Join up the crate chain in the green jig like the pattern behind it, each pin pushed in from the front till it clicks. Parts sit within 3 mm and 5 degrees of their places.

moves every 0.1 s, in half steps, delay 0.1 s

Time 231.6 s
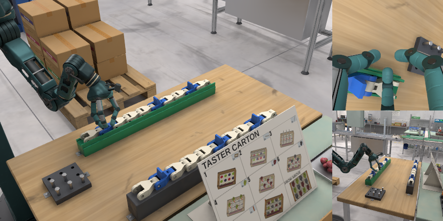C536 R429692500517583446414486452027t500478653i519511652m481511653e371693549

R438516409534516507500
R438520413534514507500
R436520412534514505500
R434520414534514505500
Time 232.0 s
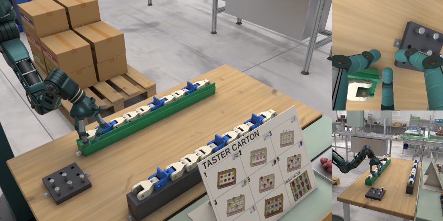C536 R416696481508594467409493458027t500478653i519511652m481511653e365685533

R434520414534514505500
R436522418532514505500
R440520425530514505500
R453516445522510505500
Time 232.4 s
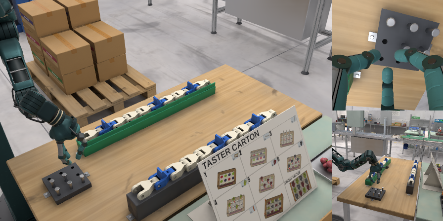C536 R402700464502600491406499467027t500478653i519511652m481511653e358674518

R469510463514506502500
R484506484
R494500496502502500500
R500500502
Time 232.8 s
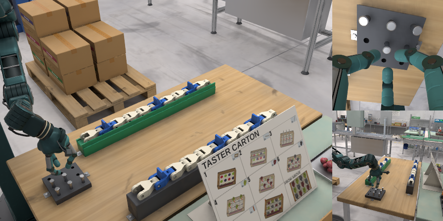C536 R396702458500600500404500471027t500478653i519511652m481511653e354664510

hold
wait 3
R502500500
hold
hold
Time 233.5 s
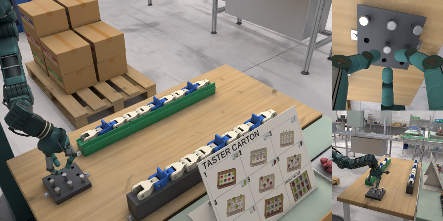C536 R396702458500600500404500471027t500478653i519511652m481511653e354664510

hold
R500504500
R500510500
R502520500
R502528500498498500500
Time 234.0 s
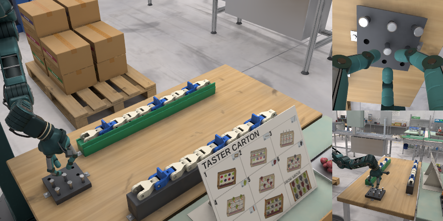C536 R397704458500600500404500471027t500478653i519511652m481511653e354664511

R502534500
R502532500
R500522500
R500512500
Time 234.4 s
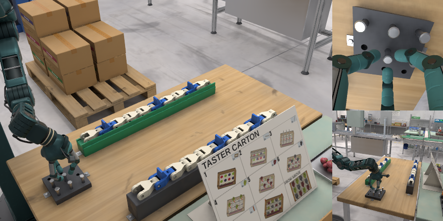C536 R397710458500600499404500470027t500478653i519511652m481511653e354667512

hold
hold
Rt500504500i498499500m503499500
Rt500506500i496497500m504497500
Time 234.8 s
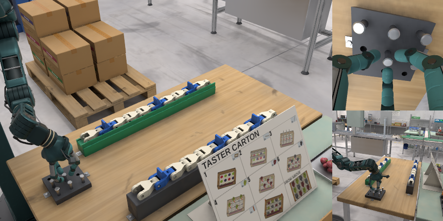C536 R397711458500600499404500470027t500478653i519511652m481511653e353667512

hold
Rt500506500i495497500m505497500
Rt500506500i495497500m505497500
Rt500506500i495497500m505497500
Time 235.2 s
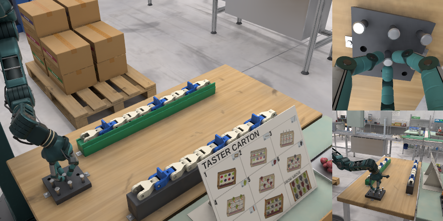C536 R397711458500600499404500470016t500485653i515508653m485508653e353667512

Rt500502499i499499499m501499499
Rt500506497i493496496m507496496
Rt500511494i486492492m513492492
Rt500514492i482490489m517490489
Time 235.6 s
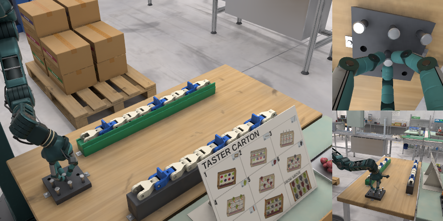C536 R397711458500600499404500470012t500487653i513508653m487507653e353667512

Rm516491490
hold
Rt500509495i488493493m511494494
hold
hold
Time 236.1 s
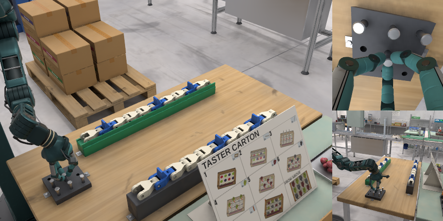C536 R397711458500600499404500470010t500487652i512507652m488507652e353667512

R500494500
R500486500
R500474500
R502462504
